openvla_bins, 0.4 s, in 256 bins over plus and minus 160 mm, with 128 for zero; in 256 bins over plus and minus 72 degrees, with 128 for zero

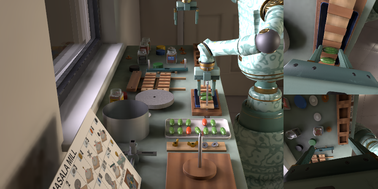R 260 -423 2261, 4 92 39, 100 -4 1, 110. L 295 -7 1770, 4 92 40, 99 1 -11, 51. Base. Camera 774, -4 -92 -40

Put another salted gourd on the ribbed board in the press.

128 128 128 128 128 128 255 128 128 128 128 128 128 142 128 128 128
